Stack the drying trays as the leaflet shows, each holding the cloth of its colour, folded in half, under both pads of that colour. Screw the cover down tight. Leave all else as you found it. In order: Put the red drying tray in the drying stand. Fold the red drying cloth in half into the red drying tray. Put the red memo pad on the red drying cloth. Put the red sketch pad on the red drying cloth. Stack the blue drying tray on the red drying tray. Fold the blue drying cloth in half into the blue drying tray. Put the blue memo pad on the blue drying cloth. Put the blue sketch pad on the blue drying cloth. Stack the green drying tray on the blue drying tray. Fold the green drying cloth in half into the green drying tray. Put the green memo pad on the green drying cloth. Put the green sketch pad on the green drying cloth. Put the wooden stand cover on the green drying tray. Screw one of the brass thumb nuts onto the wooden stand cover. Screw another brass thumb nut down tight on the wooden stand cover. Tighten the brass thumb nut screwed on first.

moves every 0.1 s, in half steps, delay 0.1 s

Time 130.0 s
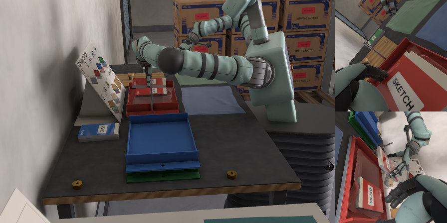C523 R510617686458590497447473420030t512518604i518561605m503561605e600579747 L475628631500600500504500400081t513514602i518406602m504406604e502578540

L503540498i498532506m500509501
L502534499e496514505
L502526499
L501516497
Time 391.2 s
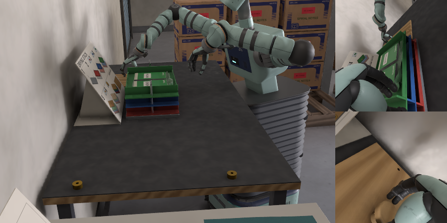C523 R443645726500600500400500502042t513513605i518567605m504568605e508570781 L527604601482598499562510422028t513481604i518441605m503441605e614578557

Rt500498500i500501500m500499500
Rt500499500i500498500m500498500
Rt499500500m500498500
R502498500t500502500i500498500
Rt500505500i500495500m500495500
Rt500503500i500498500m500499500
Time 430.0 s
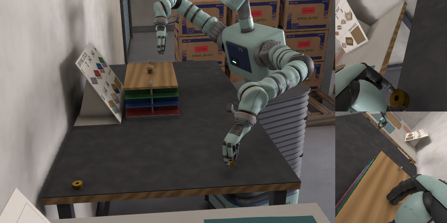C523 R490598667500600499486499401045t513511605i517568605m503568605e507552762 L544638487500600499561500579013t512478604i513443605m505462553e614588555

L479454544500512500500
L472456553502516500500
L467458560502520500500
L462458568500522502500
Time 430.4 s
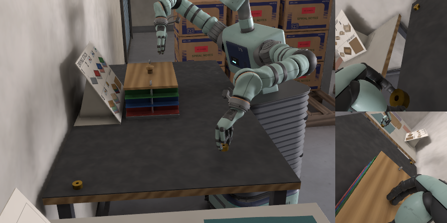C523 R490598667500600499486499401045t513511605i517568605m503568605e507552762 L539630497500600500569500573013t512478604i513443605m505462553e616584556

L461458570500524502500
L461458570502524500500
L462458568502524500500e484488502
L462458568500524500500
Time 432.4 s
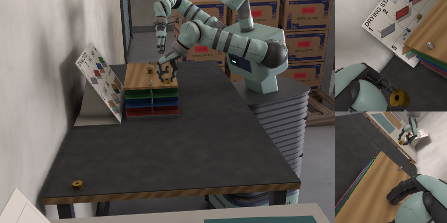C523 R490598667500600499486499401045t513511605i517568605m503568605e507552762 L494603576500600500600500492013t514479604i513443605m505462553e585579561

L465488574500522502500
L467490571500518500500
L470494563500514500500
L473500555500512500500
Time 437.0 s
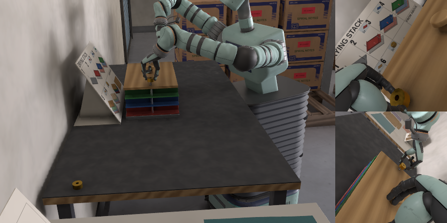C523 R490598667500600499486499401045t513511605i517568605m503568605e507552762 L479611601500600500596500473013t514478604i513443605m505462553e568584569

hold
hold
hold
L504498502
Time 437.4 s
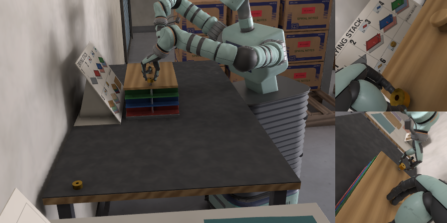C523 R490598667500600499486499401045t513511605i517568605m503568605e507552762 L479611601500600500596500473013t514478604i513443605m505462553e568584569

hold
L502498500
L502498500
L504500500t500484495
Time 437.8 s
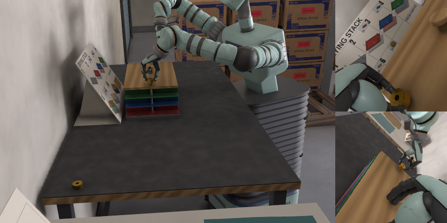C523 R490598667500600499486499401045t513511605i517568605m503568605e507552762 L479612601500600500596500473013t514478604i513443605m505462553e568584569

hold
L502498502
L504498502
L504500500
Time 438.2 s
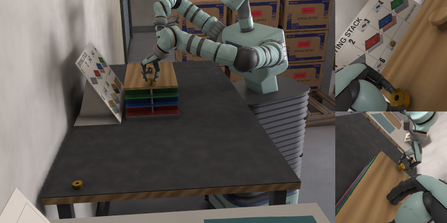C523 R490598667500600499486499401045t513511605i517568605m503568605e507552762 L479612601500600500596500473013t513478604i513443605m505462553e568585569

hold
L502498500
L502498502
L504500502
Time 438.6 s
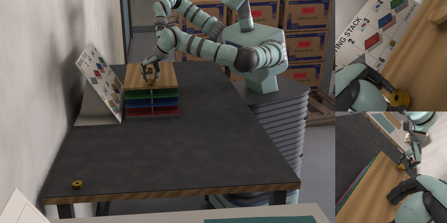C523 R490598667500600499486499401045t513511605i517568605m503568605e507552762 L479613601500600500596500473013t513478604i513443605m505462553e568585569

hold
L502498500
L502498500
L504500500
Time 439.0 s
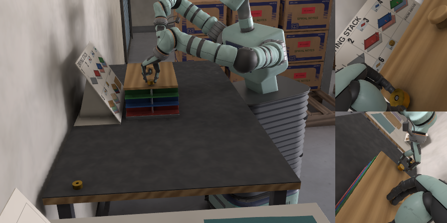C523 R490598667500600499486499401045t513511605i517568605m503568605e507552762 L479613601500600500596500473013t513478604i513443605m505462553e568585569

hold
L502498500
L504498500
L504500500
hold
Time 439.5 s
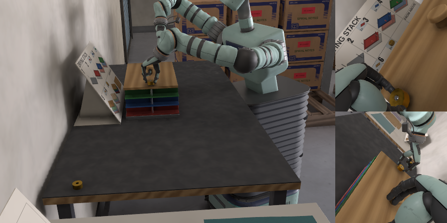C523 R490598667500600499486499401045t513511605i517568605m503568605e507552762 L479614601500600500596500473013t513478604i513442605m505462553e569586568

L504502500
hold
L502496500
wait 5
L504498500
hold
L504500500
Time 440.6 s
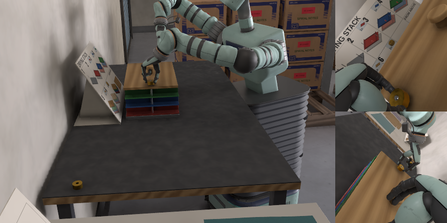C523 R490598667500600499486499401045t513511605i517568605m503568605e507552762 L479614601500600500596500473013t513478604i513442605m505462553e569586569

L504502500
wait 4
Lt502485496i502518494
hold
hold
hold
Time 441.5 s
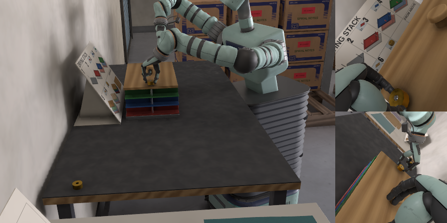C523 R490598667500600499486499401045t513511605i517568605m503568605e507552762 L479614601500600500596500473013t513478604i512442605m505462553e569586568

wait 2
Lt500493498i501506498m500500501
Lt500504500i500496500m500500502
Lt500505500i500496500
L502500500m500500502
Lm500500502
hold
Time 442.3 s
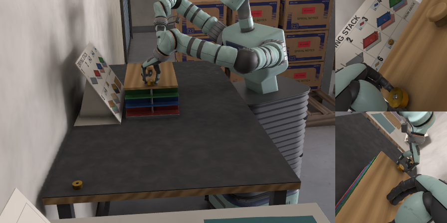C523 R490598667500600499486499401045t513511605i517568605m503568605e507552762 L479615601500600500596500473020t513483604i512438605m505462556e569586568

Lt500499500i500501500m500500502
Lt500495500i500505500
Lt501488498i501511498
Lt501485497i502515497
Lt498487497i503514497m500500501
hold
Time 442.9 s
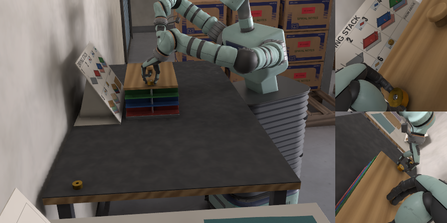C523 R490598667500600499486499401045t513511605i517568605m503568605e507552762 L479615601500600500596500473013t513478604i512442605m505463557e569586568

Lt497487497i503514496
Lt498487497i504514496
Lt498486497i504515496
Lt498485497i503515496
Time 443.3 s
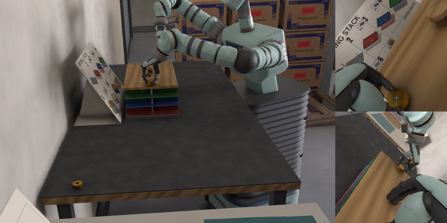C523 R490598667500600499486499401045t513511605i517568605m503568605e507552762 L479615601500600500596500473012t508477604i516442605m505463558e569586568

Lt499485498i502516496
Lt501485498i501516496
Lt502486498i499516496
Lt497500500i503504499
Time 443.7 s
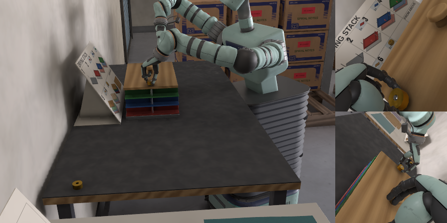C523 R490598667500600499486499401045t513511605i517568605m503568605e507552762 L479614601500600500596500473005t501472604i524445606m505463558e569586568

Lt496503500i504501499
Lt496504500i504500499
Lt500506501i499498500
Lt507508500i493495500
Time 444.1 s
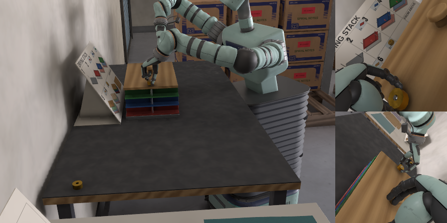C523 R490598667500600499486499401045t513511605i517568605m503568605e507552762 L479615601500600500596500473007t496474603i529445605m505463558e569586568

Lt513508500i487494500
Lt514506500i486495500
Lt509500500i491501500
Lt505492499i497508499
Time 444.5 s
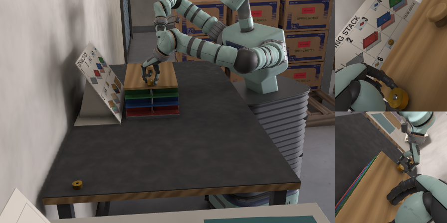C523 R490598667500600499486499401045t513511605i517568605m503568605e507552762 L479615601500600500596500473019t510482604i515438605m505463558e569586568

Lt502486497i500514497
Lt499486497i502515497
hold
Lt498488497i503514496
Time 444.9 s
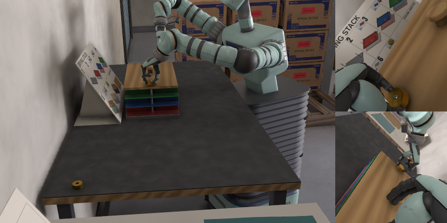C523 R490598667500600499486499401045t513511605i517568605m503568605e507552762 L479615601500600500596500473012t511477604i513442605m505463558e569586568

Lt498487497i503514496
Lt498486497i504515496
Lt498485497i504515496
hold
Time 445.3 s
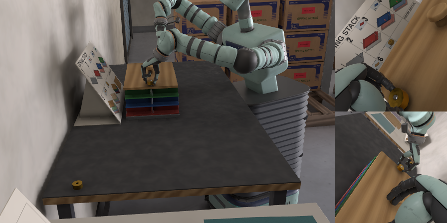C523 R490598667500600499486499401045t513511605i517568605m503568605e507552762 L479615601500600500596500473011t506476604i518443606m505463558e569586568

Lt500485498i501516496
Lt502485498i500516496
Lt497498500i504505499
Lt496502500i503502499
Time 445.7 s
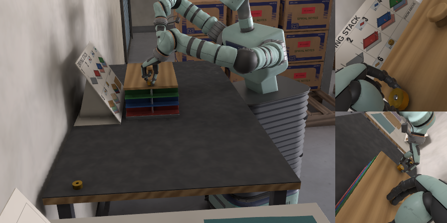C523 R490598667500600499486499401045t513511605i517568605m503568605e507552762 L479615601500600500596500473004t500471603i525446606m505463558e569586568

Lt495504500i503500499
Lt498505500i501499499
Lt504507501i496496500
Lt511508500i489494500
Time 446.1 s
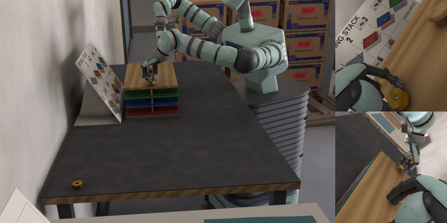C523 R490598667500600499486499401045t513511605i517568605m503568605e507552762 L479615601500600500596500473009t496475604i528444605m505463558e569586568

Lt515507500i486494500
Lt512503500i489498500
Lt507496499i495505499
Lt503488498i499513498
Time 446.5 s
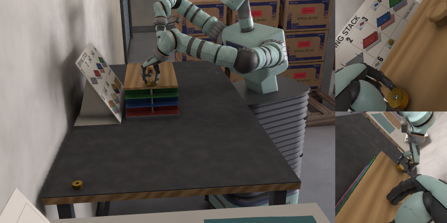C523 R490598667500600499486499401045t513511605i517568605m503568605e507552762 L479615601500600500596500473019t511482604i514439605m505463558e569586568

Lt502485497i501515497
Lt498487497i502514497
hold
Lt497487497i503514496
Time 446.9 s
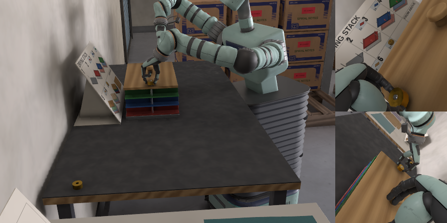C523 R490598667500600499486499401045t513511605i517568605m503568605e507552762 L479615601500600500596500473013t511478604i513442605m505463558e569586568

Li504514496
Lt498486497i504515496
Lt498485497i503515496
Lt499485498i502516496
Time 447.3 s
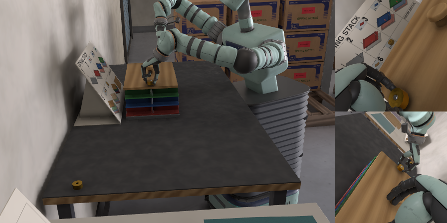C523 R490598667500600499486499401045t513511605i517568605m503568605e507552762 L479615601500600500596500473010t506476604i519443605m505463558e569586568

Lt501485498i501516496
Lt503486498i499516496
Lt497501500i503503499
Lt496504501i504500500
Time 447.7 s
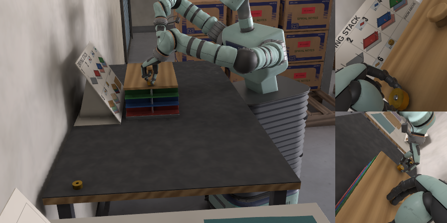C523 R490598667500600499486499401045t513511605i517568605m503568605e507552762 L479615601500600500596500473003t500470603i526446606m505463558e569586568

Lt497505501
L504498500t501506500i498497499
Lt508508500i491494500
Lt513508500i486494500
